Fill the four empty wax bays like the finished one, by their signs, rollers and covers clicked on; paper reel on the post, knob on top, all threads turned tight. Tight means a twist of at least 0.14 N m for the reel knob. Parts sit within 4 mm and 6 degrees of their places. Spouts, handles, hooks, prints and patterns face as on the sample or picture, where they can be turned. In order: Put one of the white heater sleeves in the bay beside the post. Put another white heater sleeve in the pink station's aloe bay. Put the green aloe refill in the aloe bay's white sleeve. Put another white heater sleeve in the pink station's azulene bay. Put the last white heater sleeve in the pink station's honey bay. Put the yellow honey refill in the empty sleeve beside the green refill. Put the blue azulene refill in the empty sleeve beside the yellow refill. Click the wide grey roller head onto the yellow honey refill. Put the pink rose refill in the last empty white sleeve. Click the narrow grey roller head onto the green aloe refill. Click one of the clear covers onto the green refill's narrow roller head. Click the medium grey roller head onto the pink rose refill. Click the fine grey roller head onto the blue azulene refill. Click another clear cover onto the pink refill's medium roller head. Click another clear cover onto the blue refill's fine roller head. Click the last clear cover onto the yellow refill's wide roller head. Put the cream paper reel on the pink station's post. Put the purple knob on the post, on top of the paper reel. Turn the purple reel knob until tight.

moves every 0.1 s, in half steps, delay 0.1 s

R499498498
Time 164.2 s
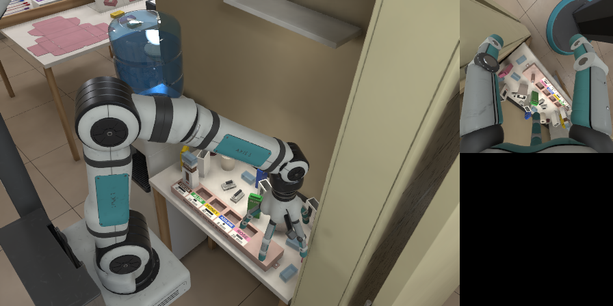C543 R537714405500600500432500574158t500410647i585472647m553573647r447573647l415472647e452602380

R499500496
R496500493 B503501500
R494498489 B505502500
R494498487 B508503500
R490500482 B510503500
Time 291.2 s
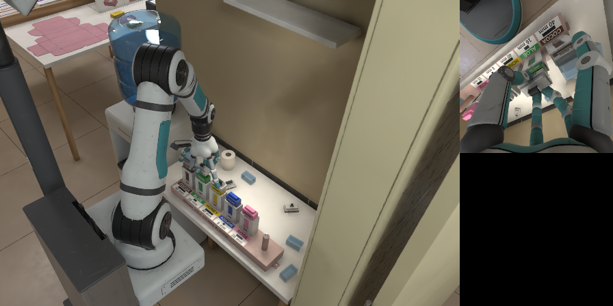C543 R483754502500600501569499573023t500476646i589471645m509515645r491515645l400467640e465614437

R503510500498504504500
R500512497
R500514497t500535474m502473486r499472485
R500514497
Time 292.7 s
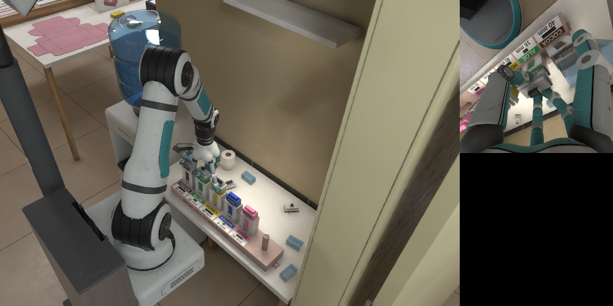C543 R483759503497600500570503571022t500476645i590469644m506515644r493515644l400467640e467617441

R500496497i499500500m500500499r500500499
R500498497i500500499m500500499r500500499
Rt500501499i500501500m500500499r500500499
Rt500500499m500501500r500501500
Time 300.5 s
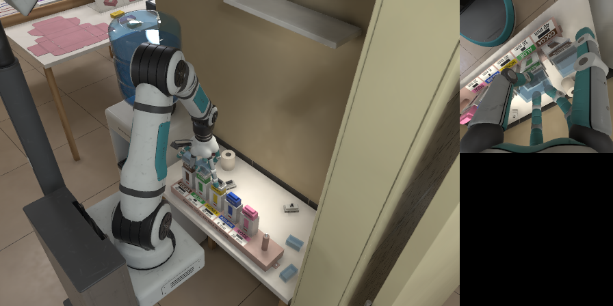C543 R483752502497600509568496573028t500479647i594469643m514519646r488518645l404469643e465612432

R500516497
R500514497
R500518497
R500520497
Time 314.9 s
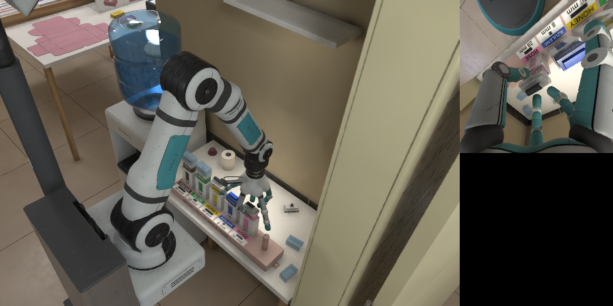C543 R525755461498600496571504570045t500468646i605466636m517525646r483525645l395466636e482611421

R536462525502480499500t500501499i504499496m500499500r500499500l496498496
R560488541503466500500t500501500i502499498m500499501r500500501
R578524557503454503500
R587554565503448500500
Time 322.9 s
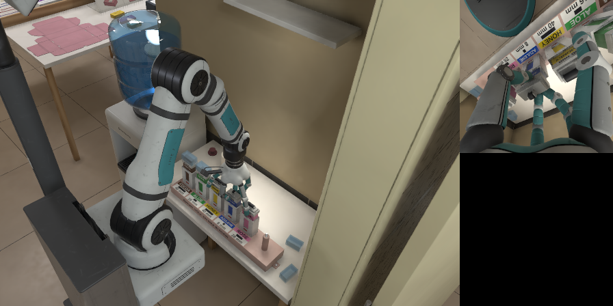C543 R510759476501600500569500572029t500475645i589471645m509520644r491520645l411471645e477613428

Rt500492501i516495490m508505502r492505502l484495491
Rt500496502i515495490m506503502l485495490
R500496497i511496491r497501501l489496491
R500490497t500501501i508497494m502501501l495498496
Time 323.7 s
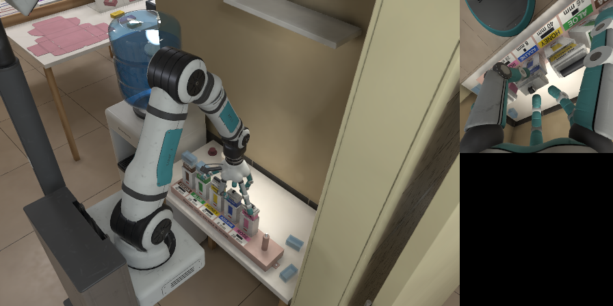C543 R510755476501600500569500572046t500469647i612463630m518526647r482525646l389464630e475611425

R500464497
R500480497
hold
hold
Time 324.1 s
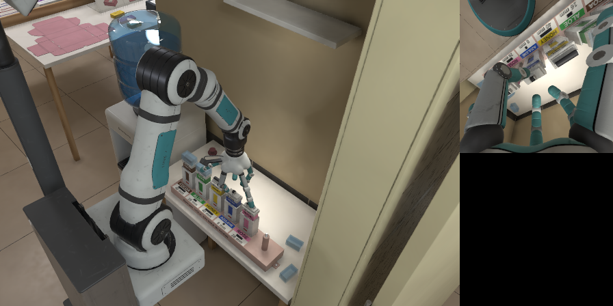C543 R510747476501600500569500572046t500469647i613463629m518526647r482525646l387463629e471608420

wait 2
Rr499501500
Rt500491503i496501504m505507503r494507503l504501504
Rt500473506i488504510m516522506r483522506l512504510
Rt500458504i479507515m527537503r473537503l521507515
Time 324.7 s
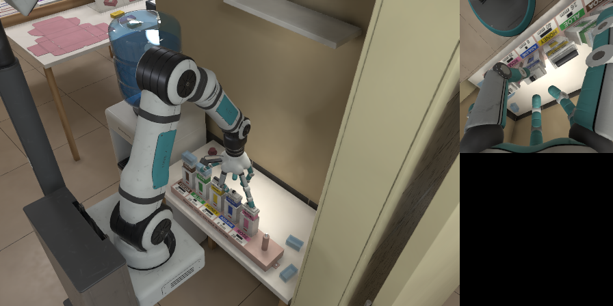C543 R510747476501600500569500572055t500464648i612464630m520529648r479529648l389464630e471608420

Rt500453497i477508514m529539497r471540497l523508514
Rt500466494i483506509m521528494l517506509
Rr489515495
Rt500493498
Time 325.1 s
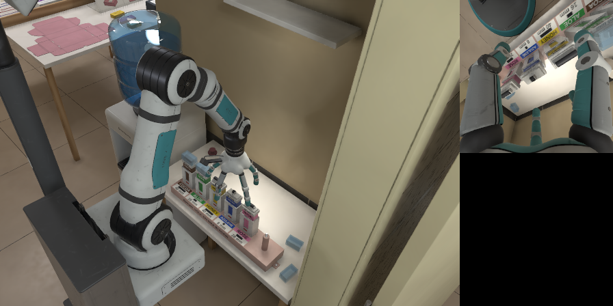C543 R510747476501600500569500572150t500417649i589471645m548567649r451567649l411471645e471608420

hold
hold
R496490483500494500500t500505500i498500500m499499500r501499500l502501500
R492484462499484498500t500509500i495502500m497496500r503496500l506502500
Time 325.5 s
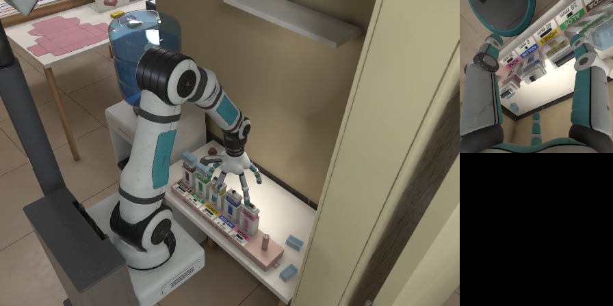C543 R510747476501600500569500572158t500409647i586472646m552572647r447572646l414472646e471608420

R485488432496472498500t500511500i492502500m495493500r505493500l508502500
R484496407494460499500t500510500i490503500m494492500r506492500l510503500
R502498398493448498500t500508500i490503500m494491500r507491500l510503500
R527498400492440499500t500506500i490503500m494491500r507491500l510503500
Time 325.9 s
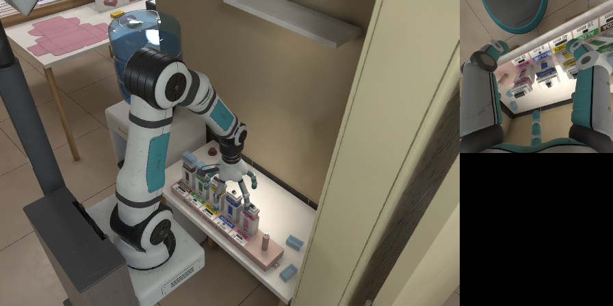C543 R507745463502600497552501585144t500421647i578475647m547565647r452565647l423475647e466605411

R563500425490440500500t500504500i490503500m494491500r507491500l510503500
R594500454490444500500t500504500i489504500m493491500r507491500l511503500
R614500481490452500500t500505500i489504500m493491500r507491500l511504500
R622500501492460499500t500507500i489504500m493491500r507491500l511504500
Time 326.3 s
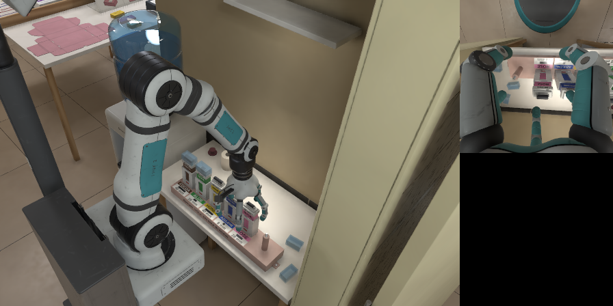C543 R519745446504600493510507599122t500428647i565479647m540555647r460555647l435479647e468604407

R627508513492466499500t500508500i489503500m493491500r507490500l511504500
R626520518493470501500t500509500i489503500m493491500r507490500l511504500
R623546524494472499500t500509500i489504500m493491500r507490500l511504500
R620572526496474498500t500509500i489504500m493491500r506491500l511503500
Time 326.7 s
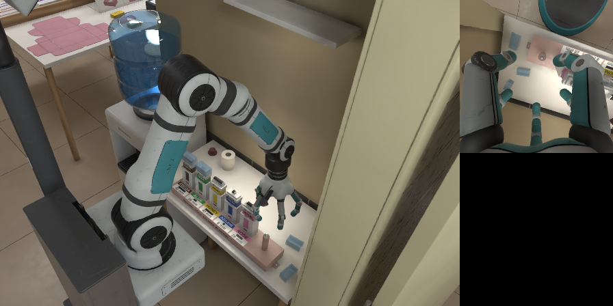C543 R549748449505599488480513597095t500439647i551483647m531543647r470542647l449484647e491614418

R617590529497476500500t500509500i495502500m497496500r503496500l505501500
R612596530497478500500t500509500i495502500m497496500r502497500l505501500
R609594529496478498500t500510500l503501500
R607586529496480498500t500506500
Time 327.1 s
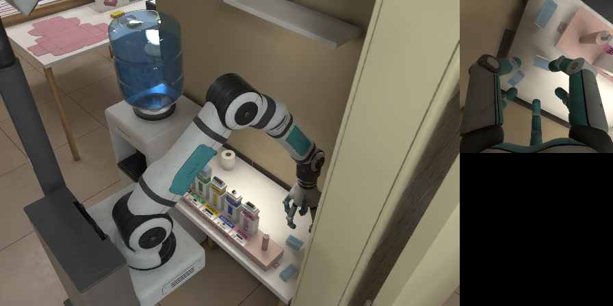C543 R574768454506599486462515591077t500450647i543486647m526537647r474536647l457486647e512635428

R587572524497484500500t500506500
R558556517499490498500t500505498i493502498m496494498r504494498l507502498
R530536509500494497500t500502500i499500500m500499500r500499500l500501500
R510518502l499500500
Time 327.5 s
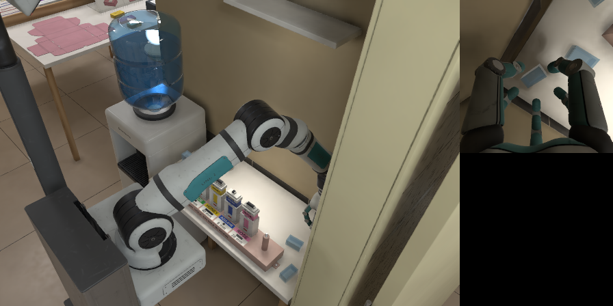C543 R590781459507598484453517587070t500457647i540487647m525534647r475534647l460487646e521649432

hold
hold
Rr500501500
hold
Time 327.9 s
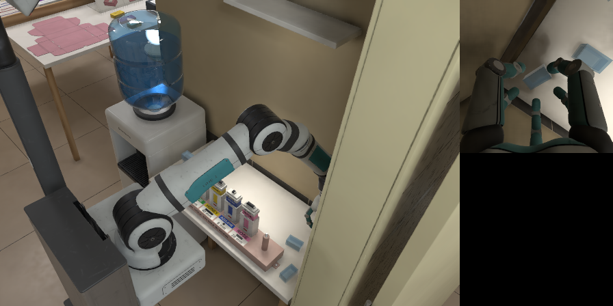C543 R592784459508598485452518586070t500457647i540487647m525534647r475535647l459487646e522651432

hold
hold
Rm500501500
R497498500
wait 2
R499508498
R499516498
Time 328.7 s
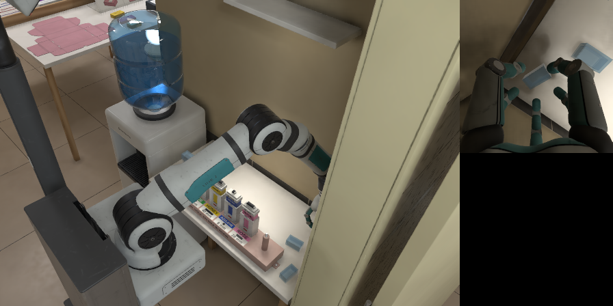C543 R591784459508598485452518586070t500457647i540487647m525535647r475535647l459487646e522651432

R499524498
R499528498
R497528497
R499522498t500503500i498501500m499498500r501498500l501500500
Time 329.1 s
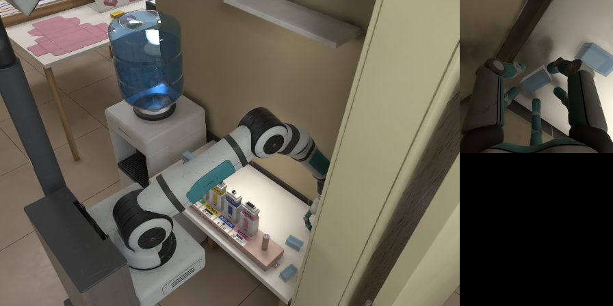C543 R591789459508598484452518586070t500457647i540487647m525535647r475535647l459487646e524655433

R499516498t500506500i495502500m497495500r503496500l504501500
R499508498t500506500r503496500
R499504498t500506500i495501500m497495500r503496500l504501500
Rt500506500i495501500m497495500r503496500l504501500
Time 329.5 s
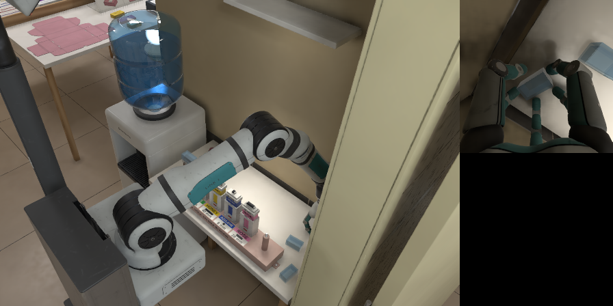C543 R591793459508598485452518586062t500462647i537488647m523531647r477532647l462488646e525658434

Rt500506500i495501500m497495500r503496500l504501500
Rt500506500i495502500m496495500r503496500l504501500
Rt500506500i500500499m496495500r503496500l499500500
Rt500506500m496495500r503496500l499500500
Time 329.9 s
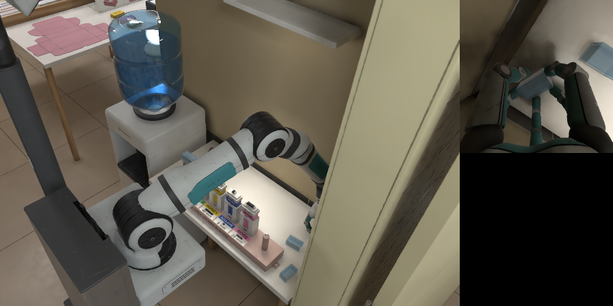C543 R592793459508598485452518586047t500470647i533489647m519525647r480527647l464489647e525658434

Rt500506500m496495500r503496500
Rt500506500m496495500r503496500
Rt500506500m496495500r503496500
Rt500500499i501500501m499499500r503496500
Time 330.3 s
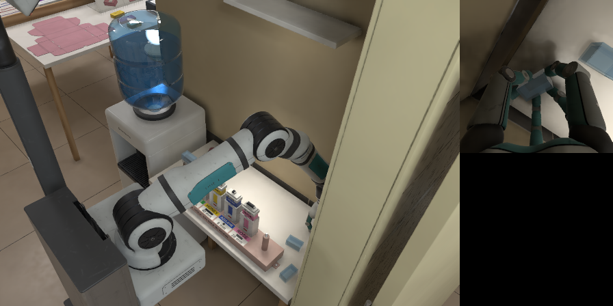C543 R591793459508598485452518586036t500476647i534489646m515521647r483523647l463489647e525658434

Rm500499499r503495500
Rr503495500
Rt500502499i499500499m498497498r501499499l502500499
Rt500513495i485504494m490486492r508489493l515504495
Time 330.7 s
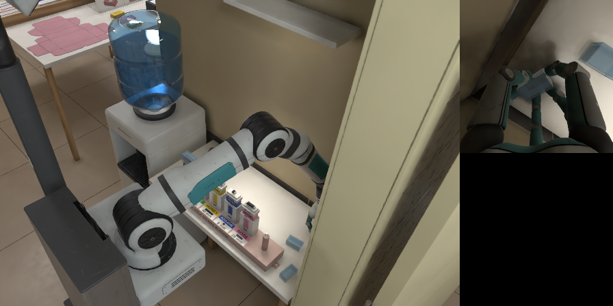C543 R591793459508598485452518586033t500475647i535489647m515520647r486519647l463489647e525658434

Rt500522488i472509486m483476483r516479483l528509487
Rt500527483i465511480m479471475r520472475l535511480
Rt500526484m481471476r518473477l535510481
Ri467509481m483471477r514473479l534509481
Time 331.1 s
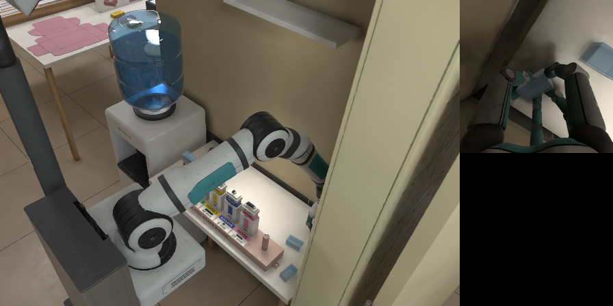C543 R591793459508598485452518586024t500478646i532491645m507517644r494517644l466490645e525658434

R496496498502502499500t500525485m490472480r508473482
R483484498503508500500m491471480r507473482l535509481
R466468499503518500500
R439440501504534499500m492471480r506472483
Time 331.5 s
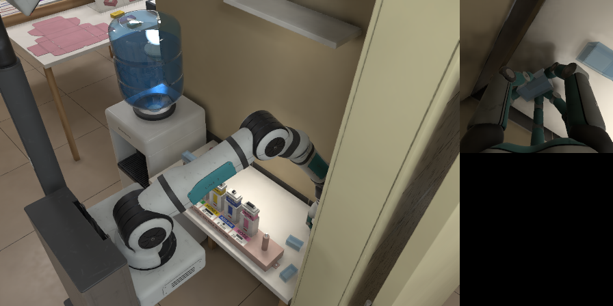C543 R590792459508599485455517588023t500478646i531491645m506517644r494517643l466490645e524656434

R410416501507548499500
R396402500507556499500i466509481m493470481r505472483
R389398500506560501500
R388396502506562501500i466509480m495470481r504472483l535510480
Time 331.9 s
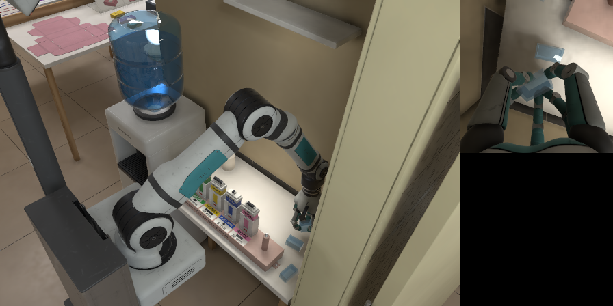C543 R572776460505599488486513598023t500477646i531491645m506517644r493517644l466490645e513637431

R388398502504564502500
R389402500505564503500m496469481r503471483
R391408499504562505500t500526484m497469481r502471484l535511480
R393430499503558503500
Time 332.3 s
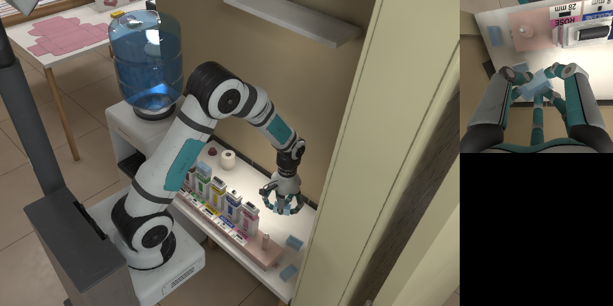C543 R548754461500600491533508594023t500477646i531491645m506517644r493517644l466490645e492617424

R402458500501554504500m498469481r501471484
R428486500501542504500
R458506499501526504500i466510479m499468481r500471483l535511479
R480512498500512503500m500468481r499471484
